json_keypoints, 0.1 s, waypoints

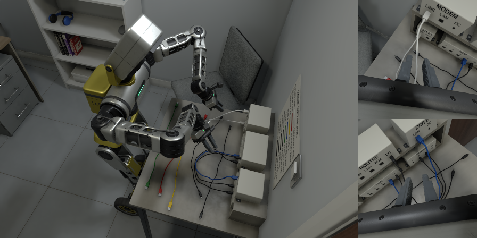R 474 -67 202, 64 -32 -70, -45 -89 -1, 23. L 466 210 179, 61 20 -77, 31 -95 0, 23. Base. Camera 493 -755 1285, -16 59 -79, 96 28 1
{"right": {"points": [397.8, -28.9, 286.6, 484.0, -47.8, 202.5, 464.7, -85.9, 202.1]}, "left": {"points": [392.9, 186.4, 271.2, 472.8, 189.6, 179.3, 459.6, 230.3, 179.2]}, "base": [0.0, 0.0, 0.000]}

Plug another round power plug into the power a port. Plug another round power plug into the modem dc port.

{"right": {"points": [408.3, -50.6, 280.2, 490.1, -80.5, 194.7, 464.8, -116.2, 194.1]}, "left": {"points": [405.5, 166.6, 266.2, 484.0, 182.5, 174.3, 463.8, 221.3, 174.2]}}
